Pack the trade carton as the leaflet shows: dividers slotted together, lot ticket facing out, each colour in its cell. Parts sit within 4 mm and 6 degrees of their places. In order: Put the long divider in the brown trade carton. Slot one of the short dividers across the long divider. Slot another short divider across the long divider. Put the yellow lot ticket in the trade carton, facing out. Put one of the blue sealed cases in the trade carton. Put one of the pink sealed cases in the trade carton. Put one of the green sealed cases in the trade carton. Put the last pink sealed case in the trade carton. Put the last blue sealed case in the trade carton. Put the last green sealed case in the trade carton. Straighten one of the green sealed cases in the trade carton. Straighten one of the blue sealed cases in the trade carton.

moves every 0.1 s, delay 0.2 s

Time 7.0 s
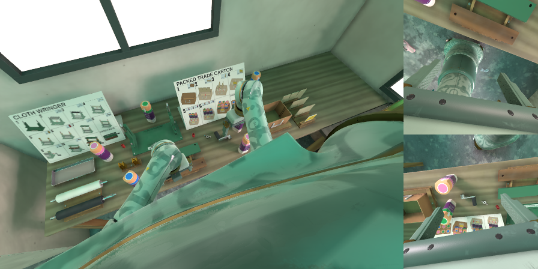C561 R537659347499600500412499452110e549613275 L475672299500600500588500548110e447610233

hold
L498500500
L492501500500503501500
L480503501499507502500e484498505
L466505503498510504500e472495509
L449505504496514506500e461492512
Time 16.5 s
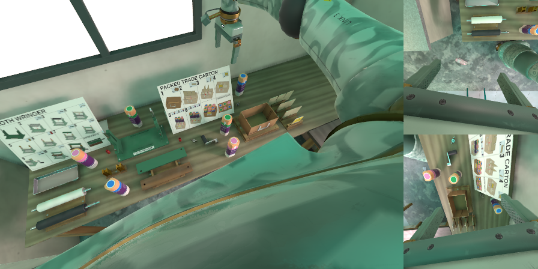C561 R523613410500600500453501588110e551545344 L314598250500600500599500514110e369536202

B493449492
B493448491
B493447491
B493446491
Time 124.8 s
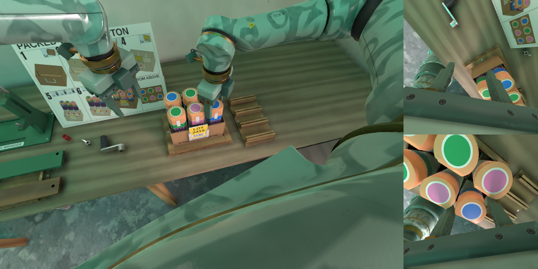C561 R508608337500600500549500587061e580542337 L453592324500600500551500586061e408516271

R501479500
R502468501
R506459504503500505500
R514453509506501511500
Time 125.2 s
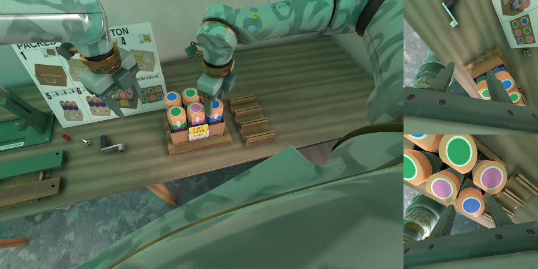C561 R508600337500600500549500587061e581538337 L453592324500600500551500586061e408516271

R522455513508501515500
R523461513509501516500
R519470511508501513500
R513479508505501510500
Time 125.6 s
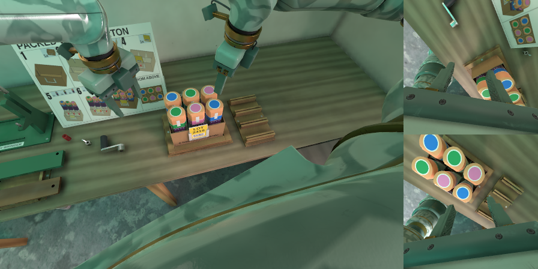C561 R516581342480597512550500586061e599533327 L453592324500600500551500586061e408516271

R507487505503501506500
R503494502
hold
R500500500
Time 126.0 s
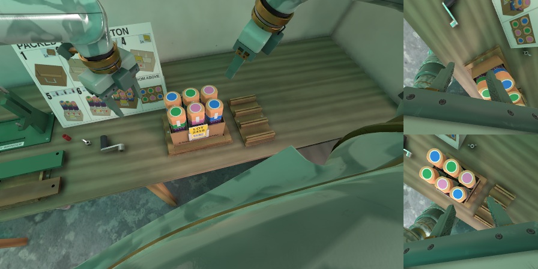C561 R520574344471594517551500586061e607533321 L453592324500600500551500586061e408516271

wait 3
R500500499
hold
hold
R501500499
hold
hold
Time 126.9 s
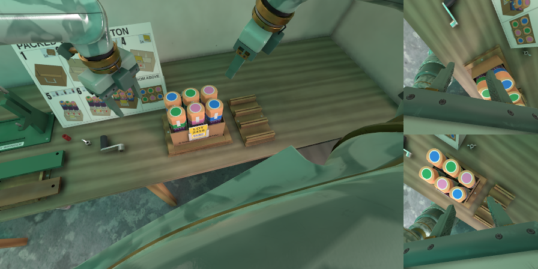C561 R520575344471594517551500586061e607533321 L453592324500600500551500586061e408516271

hold
hold
hold
hold
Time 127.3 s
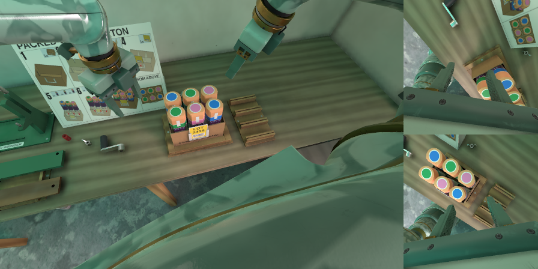C561 R521575344471594517551500586061e607533321 L453592324500600500551500586061e408516271

hold
hold
hold
hold
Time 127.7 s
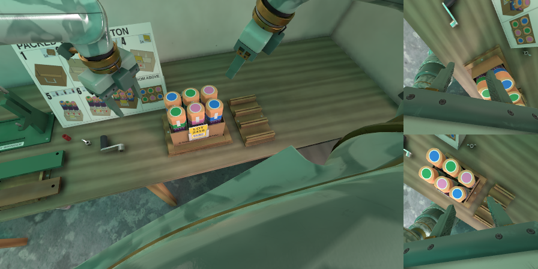C561 R521575344471594517551500586061e607533321 L453592324500600500551500586061e408516271

done
